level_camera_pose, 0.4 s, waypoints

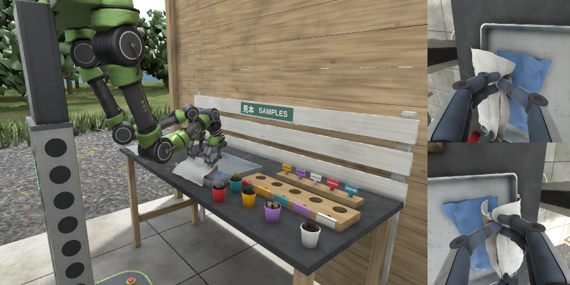R -17 434 1273, -22 96 -16, -77 -27 -58, 0, tips 0 -6 142, 12 6 144, -12 6 144. L -113 434 1402, -22 96 -16, 78 27 57, 0, tips 0 6 142, 12 -5 144, -12 -5 144. Base. Camera 1320, 0 25 97, 100 1 0
R496609568478596484423473442000t500500500i500500500m500500500 L472609601478596484578527557000t500500500i500500500m500500500 B500500500

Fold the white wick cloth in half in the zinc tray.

R499612571471593479425464444000t500521487i500483491m500482491 L475611603470593478575537555000t500479487i500516492m500517491
